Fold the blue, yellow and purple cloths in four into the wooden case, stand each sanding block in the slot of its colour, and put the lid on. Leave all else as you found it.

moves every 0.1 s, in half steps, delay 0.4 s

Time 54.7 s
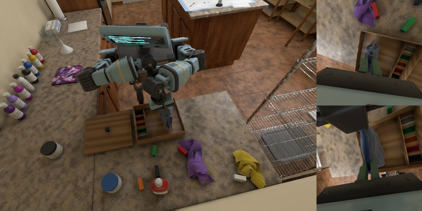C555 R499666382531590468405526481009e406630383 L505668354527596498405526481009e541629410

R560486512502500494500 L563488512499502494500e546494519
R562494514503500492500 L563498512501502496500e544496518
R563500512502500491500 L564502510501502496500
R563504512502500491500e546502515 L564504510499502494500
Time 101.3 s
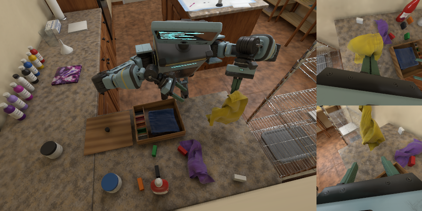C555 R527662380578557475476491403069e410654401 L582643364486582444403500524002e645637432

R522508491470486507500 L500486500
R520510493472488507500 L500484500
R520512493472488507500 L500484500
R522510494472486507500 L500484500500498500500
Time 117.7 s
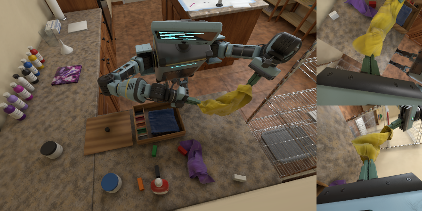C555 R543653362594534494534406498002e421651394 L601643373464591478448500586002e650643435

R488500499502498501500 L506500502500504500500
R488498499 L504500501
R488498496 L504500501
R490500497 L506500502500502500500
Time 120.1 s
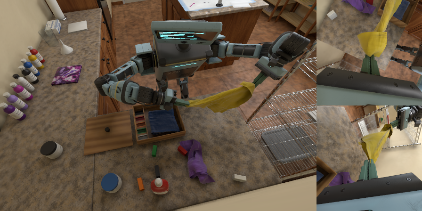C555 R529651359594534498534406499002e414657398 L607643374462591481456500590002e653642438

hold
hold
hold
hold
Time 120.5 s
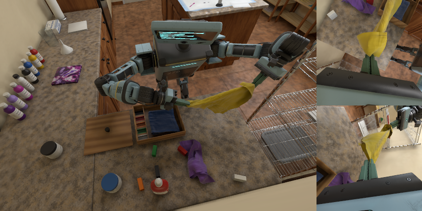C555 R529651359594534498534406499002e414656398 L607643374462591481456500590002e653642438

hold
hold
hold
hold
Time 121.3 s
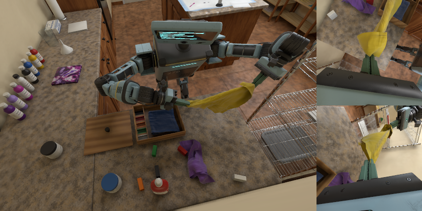C555 R529651359594534498534406499002e414656398 L607643374462591481456500590002e653642438

R514466505501502506500 L500522500500502503500
R518458509500502507500 L499528502499504504500
R521454508500502507500 L497530500498506506500
R521454508500502507500e525460493 L497530500
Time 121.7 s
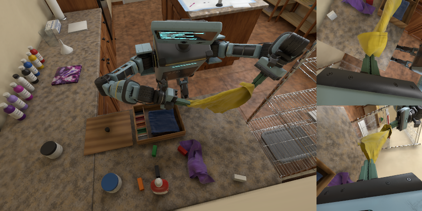C555 R530649359594535498535406499002e415655397 L607644374461590481456500590002e653643439

R521454508500502507500e525456496 L497530500498504503500
R521454508500502507500e528458496 L496530499498506503500
R523454509500502507500e531460495 L496528499499506504500
R523454509500502507500e532460497 L493530500499504504500
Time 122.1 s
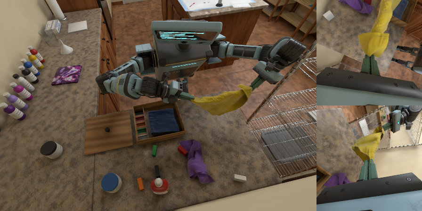C555 R534641361592540497540408498002e419650395 L607650374458589481459500591002e655647439

R527458510501502506500e533458499 L490532500498504506500
R530462510501502506500 L487532498497504508500
R533462509500504507500 L482534497496502512500
R534464511500504507500 L481538496495500514500
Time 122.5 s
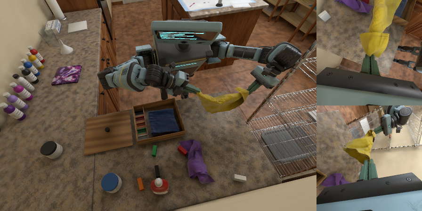C555 R539631363589545495545411498002e425640395 L606656374455587482462500593002e657651441

R538466513501504506500 L478538496495500514500
R539470514501506506500 L474536495495500514500
R540470513501506506500e547474497 L471536496495500514500
R539470511500504507500e550478497 L474536495495500514500
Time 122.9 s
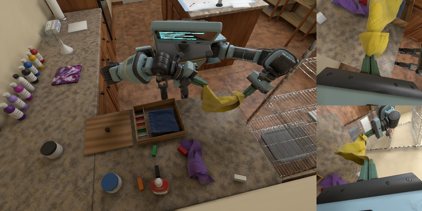C555 R546622365587549493549413496002e433632394 L602664373449584480464500593002e659657443

R539472511500504507500e550478500 L475536494496500512500
R538472513501504506500e550480500 L474534495496500512500
R530476510501504506500e540484503 L480526497494500511500
R521482508 L487520498497500508500
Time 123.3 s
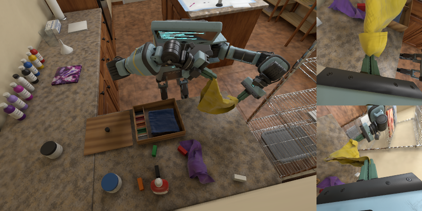C555 R554615368584553490553415494002e442625394 L596672372441577477464500593002e661663445

R512492504 L493510500
L496502499
hold
L500500500
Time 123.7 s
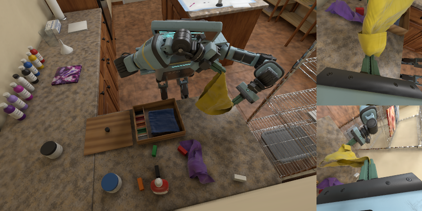C555 R562610370581557488557418492002e453620394 L592679371435571474464500593002e663669447

hold
hold
hold
hold
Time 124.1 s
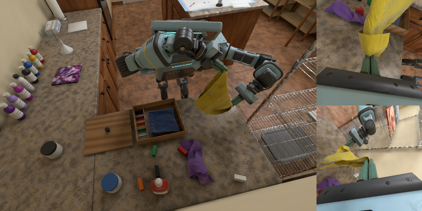C555 R563609370581557488557418492002e455619394 L591680371434571474464500593002e662670447

hold
hold
hold
L500500500500500500540
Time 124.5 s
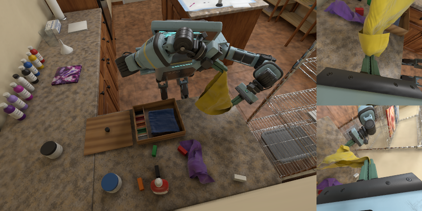C555 R563609370581557488557418492002e455619394 L591680371434571474464500593002e663670447

L500500500500500500540
L500500500500500500540
L500500500500500500528
hold
hold
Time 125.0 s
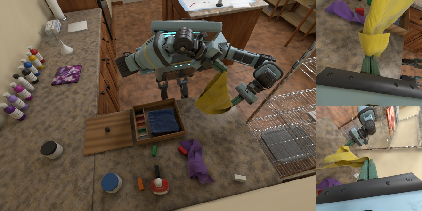C555 R563609370581557488557418492002e455619394 L591680371434571474463500593003e663670447

hold
hold
hold
L506494505498498503500
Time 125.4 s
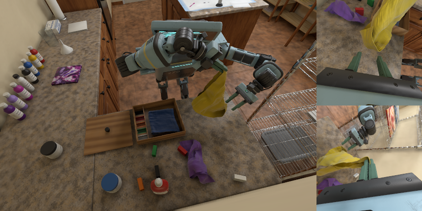C555 R563609370581557488557418492002e455619394 L591680371434571474463500593046e663670447

L513488510496496505500
L519484514497494508500
L524480518496492509500e519494539
L527476520496492509500e519492544
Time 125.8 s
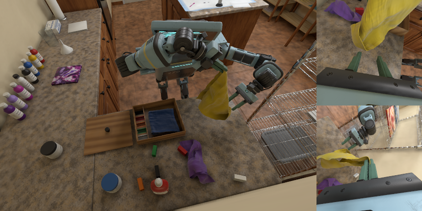C555 R563609370581557488557418492002e455619394 L591680371434571474463500593046e663670447

L527474520494492511500
L527476517494492511500
L527478517497492510500
L521480515497494508500
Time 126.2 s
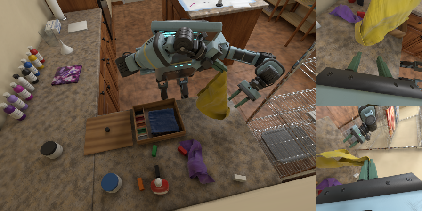C555 R563609370581557488557418492002e455620394 L595676374432566469459500591046e666670453

L516486512498494506500
L508494506
hold
hold
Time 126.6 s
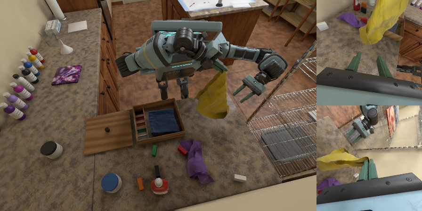C555 R563609370581557488557418492002e455619394 L601671378429560463454500589046e669669463

hold
hold
hold
hold
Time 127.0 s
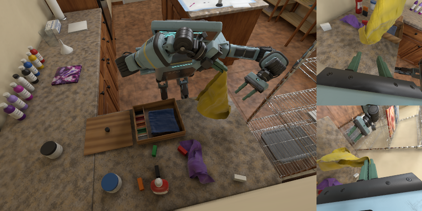C555 R563609371581557488557418492002e455619394 L603669380428557460451500587046e670669466

hold
hold
hold
hold
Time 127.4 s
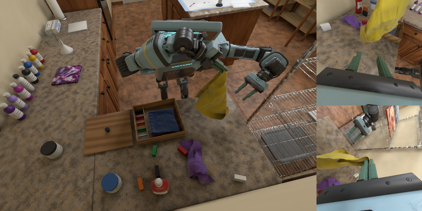C555 R563609371581557488557418492002e455619394 L603669380428557460451500587046e670669466

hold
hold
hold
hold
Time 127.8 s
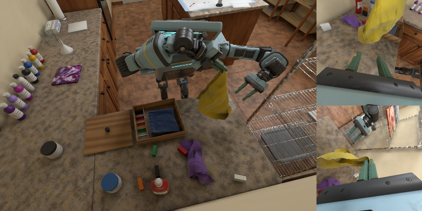C555 R563609371581557488557418492002e455619394 L603669380428557460451500587046e670669466

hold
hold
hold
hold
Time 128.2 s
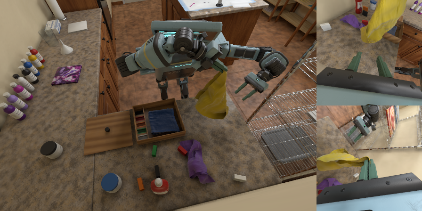C555 R563609371581557488557418492002e455619394 L603669380428557460451500587046e670669466

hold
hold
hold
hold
